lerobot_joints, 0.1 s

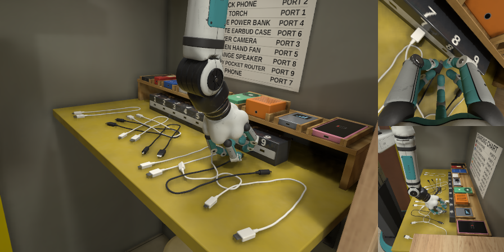R joints 37 74 108 -41 -42 106, 520 -206 33, 64 7 -77, -14 -97 -20, 26, tips 0 -22 145, 19 -7 145, 12 16 145, -12 16 144, -19 -6 144. Torso joints 964. Base. Camera 28 -582 300, 62 71 -34, 77 -64 5
{"j1.pos": 36.8, "j2.pos": 73.9, "j3.pos": 108.4, "j4.pos": -41.1, "j5.pos": -41.9, "j6.pos": 105.7, "grip.pos": 16, "thumb_x.pos": 0.0, "thumb_y.pos": -22.1, "thumb_z.pos": 145.1, "index_x.pos": 19.3, "index_y.pos": -6.6, "index_z.pos": 144.6, "middle_x.pos": 11.7, "middle_y.pos": 16.3, "middle_z.pos": 144.7, "ring_x.pos": -11.9, "ring_y.pos": 16.5, "ring_z.pos": 144.3, "little_x.pos": -19.5, "little_y.pos": -6.3, "little_z.pos": 144.3, "t1.pos": 963.7, "forward.pos": 0.0, "left.pos": 0.0, "turn_left.pos": 0.0}

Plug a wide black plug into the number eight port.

{"j1.pos": 36.9, "j2.pos": 75.0, "j3.pos": 107.2, "j4.pos": -41.1, "j5.pos": -41.8, "j6.pos": 105.7, "grip.pos": 21, "thumb_x.pos": 0.0, "thumb_y.pos": -24.9, "thumb_z.pos": 145.9, "index_x.pos": 23.0, "index_y.pos": -7.1, "index_z.pos": 146.3, "middle_x.pos": 14.7, "middle_y.pos": 19.8, "middle_z.pos": 146.3, "ring_x.pos": -13.8, "ring_y.pos": 20.0, "ring_z.pos": 146.2, "little_x.pos": -22.6, "little_y.pos": -7.0, "little_z.pos": 145.5, "t1.pos": 963.7, "forward.pos": 0.0, "left.pos": 0.0, "turn_left.pos": 0.0}
